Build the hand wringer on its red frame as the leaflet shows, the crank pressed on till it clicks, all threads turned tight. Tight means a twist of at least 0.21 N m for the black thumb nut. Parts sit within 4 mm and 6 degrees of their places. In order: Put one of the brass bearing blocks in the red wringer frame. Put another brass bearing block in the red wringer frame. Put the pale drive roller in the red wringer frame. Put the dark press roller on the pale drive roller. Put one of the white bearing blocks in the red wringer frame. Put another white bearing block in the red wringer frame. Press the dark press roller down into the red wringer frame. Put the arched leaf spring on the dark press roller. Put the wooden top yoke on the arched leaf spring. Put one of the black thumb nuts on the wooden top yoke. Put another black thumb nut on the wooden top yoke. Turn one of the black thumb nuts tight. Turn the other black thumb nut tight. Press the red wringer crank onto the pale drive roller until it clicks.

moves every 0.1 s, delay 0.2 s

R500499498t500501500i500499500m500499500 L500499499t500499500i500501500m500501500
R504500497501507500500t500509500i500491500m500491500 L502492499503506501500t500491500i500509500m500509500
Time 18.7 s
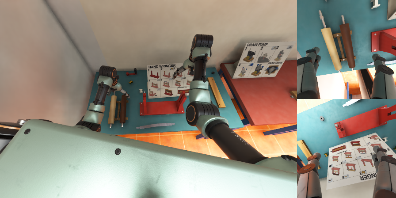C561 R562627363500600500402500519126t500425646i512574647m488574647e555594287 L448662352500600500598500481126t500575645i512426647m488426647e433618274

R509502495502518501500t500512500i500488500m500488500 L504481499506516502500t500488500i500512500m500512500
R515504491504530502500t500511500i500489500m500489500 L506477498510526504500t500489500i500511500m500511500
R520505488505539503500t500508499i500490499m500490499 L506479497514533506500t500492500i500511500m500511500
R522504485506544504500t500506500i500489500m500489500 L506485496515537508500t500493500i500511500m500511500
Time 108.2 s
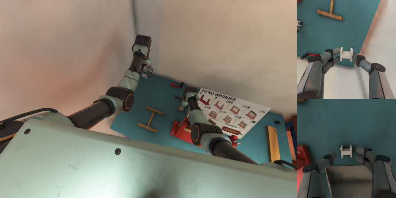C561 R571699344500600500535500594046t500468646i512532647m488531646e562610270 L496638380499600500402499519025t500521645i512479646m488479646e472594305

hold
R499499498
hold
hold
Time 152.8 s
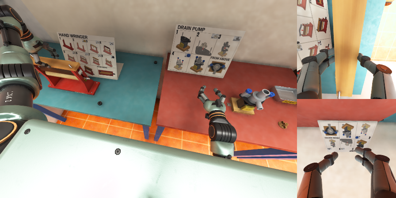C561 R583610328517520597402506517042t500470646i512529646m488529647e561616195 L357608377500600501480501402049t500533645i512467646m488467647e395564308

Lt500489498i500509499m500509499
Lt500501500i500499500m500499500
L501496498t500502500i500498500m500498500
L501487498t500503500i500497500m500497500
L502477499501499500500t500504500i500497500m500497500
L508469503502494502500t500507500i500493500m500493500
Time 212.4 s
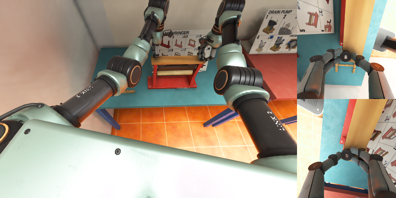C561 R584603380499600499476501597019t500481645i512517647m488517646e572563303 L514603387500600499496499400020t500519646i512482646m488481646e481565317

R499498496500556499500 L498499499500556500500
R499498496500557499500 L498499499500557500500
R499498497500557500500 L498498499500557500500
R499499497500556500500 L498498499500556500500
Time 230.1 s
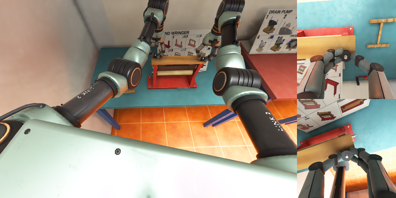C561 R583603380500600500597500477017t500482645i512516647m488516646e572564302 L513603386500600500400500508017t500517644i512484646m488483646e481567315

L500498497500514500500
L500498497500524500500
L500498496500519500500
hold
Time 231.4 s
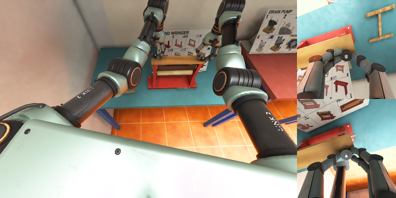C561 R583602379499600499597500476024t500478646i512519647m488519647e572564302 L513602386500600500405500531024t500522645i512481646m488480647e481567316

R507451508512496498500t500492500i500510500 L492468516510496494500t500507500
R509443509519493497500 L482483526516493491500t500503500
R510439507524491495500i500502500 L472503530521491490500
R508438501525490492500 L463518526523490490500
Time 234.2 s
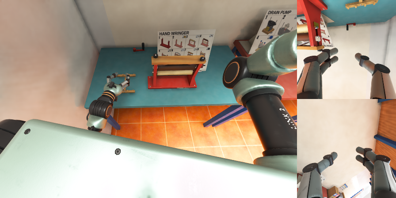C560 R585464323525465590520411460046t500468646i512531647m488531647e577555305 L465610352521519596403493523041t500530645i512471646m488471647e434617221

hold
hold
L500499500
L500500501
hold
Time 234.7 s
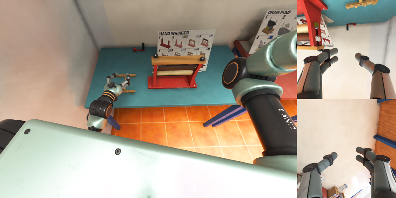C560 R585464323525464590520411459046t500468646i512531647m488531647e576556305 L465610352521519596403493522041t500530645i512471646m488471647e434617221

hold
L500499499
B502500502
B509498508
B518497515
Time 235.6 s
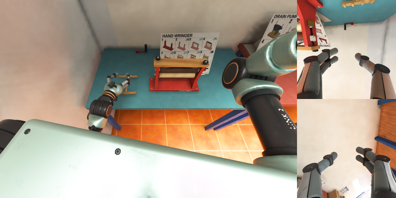C560 R585464323525464590520411459046t500468646i512531647m488531647e577556306 L465609353521519596403493522041t500530645i512471646m488471647e435617223

B556492546
B560492550
L500500500 B563493553
B567493556
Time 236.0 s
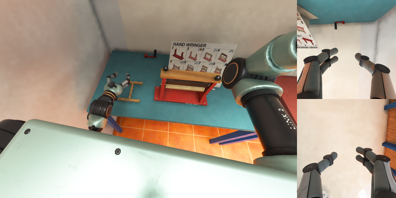C560 R585464323525464590520411459046t500468646i512531647m488531647e576556305 L465610353521519596403493523041t500530645i512471646m488471647e435617222

B567492556
B567492557
B566492556
B563492553
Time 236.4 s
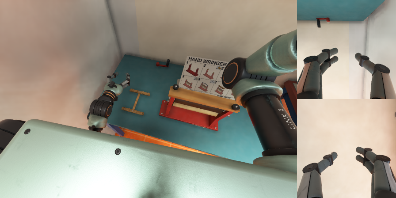C560 R585465324525465590520411459046t500468646i512531647m488531647e576556305 L465610353521519596403493523041t500530645i512471646m488471647e435617221

B558493549
B555493546
B547493540
B540494534
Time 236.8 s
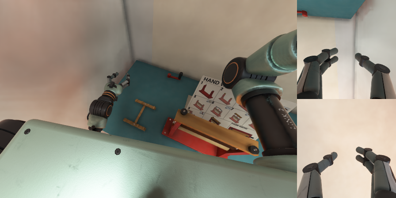C561 R585464323525464590520411459046t500468646i512531647m488531647e575556309 L465610353521519596403493523041t500530645i512471646m488471647e435617223

B533496528
B524497520
B515497513
hold
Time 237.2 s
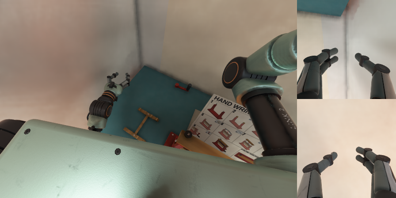C561 R585464323525464590520411459046t500468646i512531647m488531647e576555304 L465610352521519596403493523041t500530645i512471646m488471647e434617220

hold
hold
hold
hold
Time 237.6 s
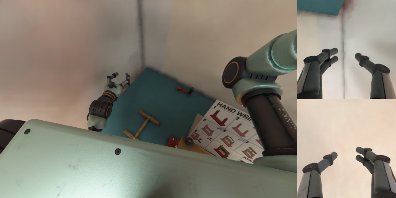C561 R585464323525464590520411459046t500468646i512531647m488531647e576555304 L465610352521519596403493523041t500530645i512471646m488471647e434617220

hold
hold
hold
hold
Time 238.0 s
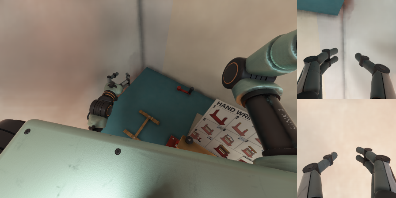C560 R585464323525465590520411459046t500468646i512531647m488531647e576556305 L465610353521519596403493523041t500530645i512471646m488471647e435617221

hold
R501513507494500504500
R503529517488501507500
R502541524483502504500
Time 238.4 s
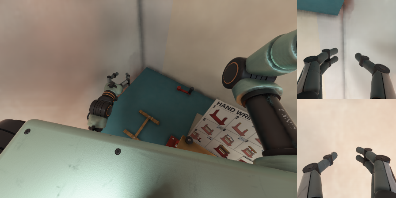C560 R585464323525464590520411459046t500468646i512531647m488531647e576556305 L465610353521519596403493522041t500530645i512471646m488471647e435617221

R499549529479502499500
R496553531477501492500
R492554532476498485500
R488552532476495480500
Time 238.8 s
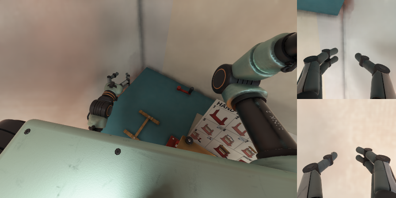C560 R585482333528488595524405481046t500468646i512531647m488531647e569563304 L465610353521519596403493522041t500530645i512471646m488471647e435617221

R486552532476492477500
R483551530477488476500
R480552530477485475500
R479552529477483476500
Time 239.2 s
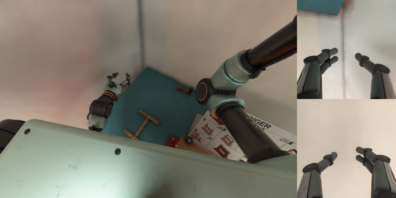C560 R580509350522518596491403521046t500468646i512531647m488531647e558577299 L465610353521519596403493522041t500530645i512471646m488471647e435617221

R479553527478481478500
R479553525479480481500
R480554523479481484500
R482555521480482487500
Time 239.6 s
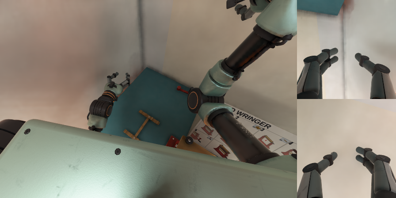C560 R572530361510542590456420541046t500468646i512531647m488531647e554583296 L465610353521519596403493522041t500530645i512471646m488471647e435617221

R483558520479481488500
R485559517480483491500
R487561514480485493500
R491561511481488495500
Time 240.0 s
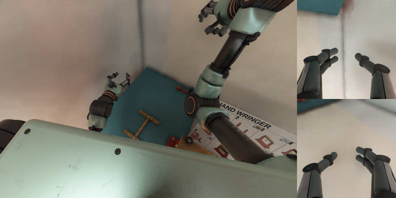C560 R563555371498567574429447546046t500468646i512531647m488531647e553586294 L465610353521519596403493522041t500530645i512471646m488471647e435617221

R493562508482490496500
R495563505482492497500
R497563502482494497500
R500563498483496497500
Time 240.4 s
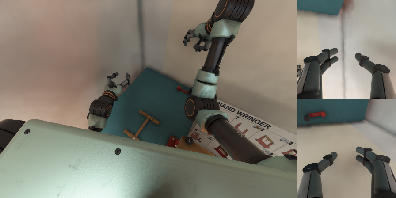C560 R558583376492586550416467543046t500468646i512531647m488531647e553589292 L465610353521519596403493522041t500530645i512471646m488471647e435617221

R501564495484497497500
R503563491485498497500
R504561488485500497500
R505556486487501497500
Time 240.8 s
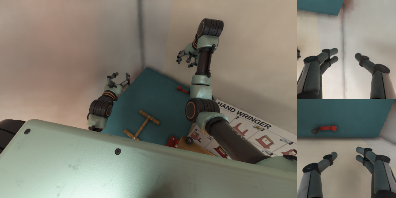C561 R558612375493597525412483544046t500468646i512531647m488531647e554591290 L465610353521519596403493522041t500530645i512471646m488471647e435617221

R505548486489501497500
R504536488492500497500
R503524491495500498500
R502511494498500499500
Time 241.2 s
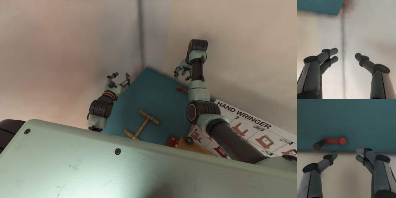C561 R560637370498600505412496546046t500468646i512531647m488531647e556593289 L465610353521519596403493522041t500530645i512471646m488471647e435617221

R501503497
R500499499500500500500
hold
hold
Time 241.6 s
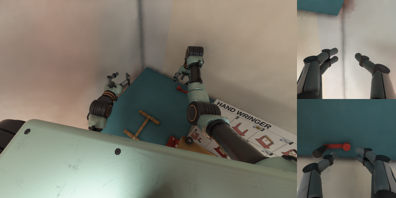C560 R561644367500600500411500546046t500468646i512531647m488531647e556594288 L465610353521519596403493522041t500530645i512471646m488471647e435617221

hold
hold
hold
R501498500
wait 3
R501507501500501500500
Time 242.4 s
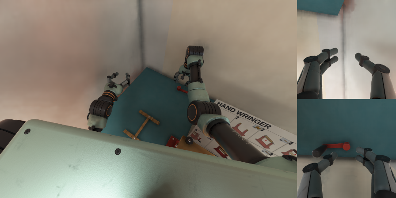C560 R561644368500600500411500546046t500468646i512531647m488531647e556593289 L465610353521519596403493523041t500530645i512471646m488471647e435617221

R502516502500502500500
R502519502
R501518500
R500517499
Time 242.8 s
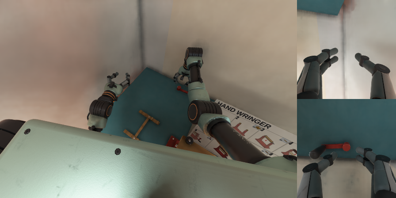C560 R561647368500600499412500548046t500468646i512531647m488531647e557593289 L465610353521519596403493523041t500530645i512471646m488471647e435617221

R500517498
R500515499
R500514499
R500510499
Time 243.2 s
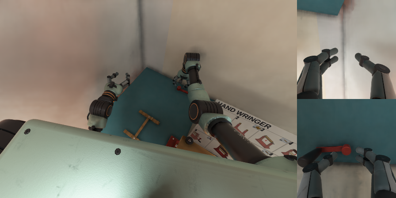C560 R561655369500600499412500548046t500468646i512531647m488531647e558593289 L465610353521519596403493522041t500530645i512471646m488471647e435617221

R500507499
hold
hold
hold
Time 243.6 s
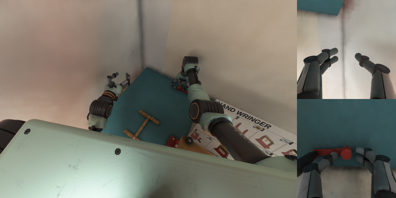C561 R561661369500600499412500548046t500468646i512531647m488531647e558592290 L465610353521519596403493522041t500530645i512471646m488471647e435617221

R500500498501500499500t500505500i500495500m500495500
R500500497
Rt500505500i500495500m500495500
Rt500505500i500495500m500494500
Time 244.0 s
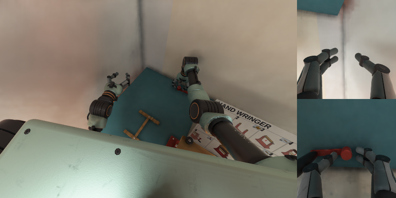C561 R561661369500600500412500548044t500469646i512531647m488531647e558593289 L465610353521519596403493522041t500530645i512471646m488471647e435617221

Rt500505500i500495500m500495500
Rt500505500i500495500m500494500
Rt500506500i500495500m500494500
Rt500506500i500495500m500494500
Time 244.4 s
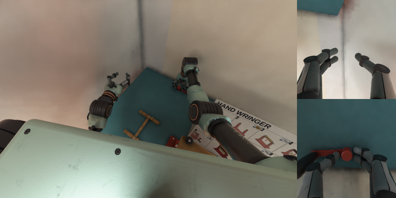C560 R561661368501600500412501548032t500475646i512524647m488524647e558593289 L465610353521519596403493523041t500530645i512471646m488471647e435617221

Rt500506500i500495500m500494500
Rt500506500i500495500m500494500
Rt500501500i500494500m500499500
Rt500509496i500494497m500493497
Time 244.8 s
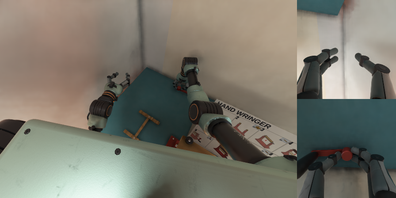C560 R561661368501600500412501548021t500480646i512518647m488517648e558593289 L465610353521519596403493522041t500530645i512471646m488471647e435617221

Rt500524489i500484493m500482492
Rt500536479i500475487m500473486
Rt500538477i500472486m500471485
R500498499
R500491499t500536478
